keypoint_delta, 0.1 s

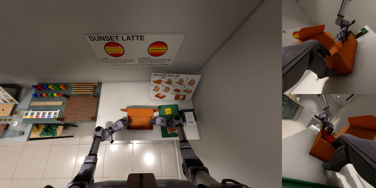R 115 940 74, -47 88 8, -87 -48 13, 36, tips 15 19 124, 23 69 125, 5 71 124, -11 40 66, -27 38 60. L -125 918 69, 52 78 35, -68 63 -38, 41, tips 15 -17 124, 23 -75 125, 5 -69 123, -11 -40 65, -27 -37 59. Base. Camera 976, 0 93 36, 100 0 0

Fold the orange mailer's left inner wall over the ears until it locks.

R506501498486493503512508499t500500500i499493499m500490496r500500499l500500500 L495500499509490508489508497t500500500i500500500m500510495r500500500l500500500 B500500500
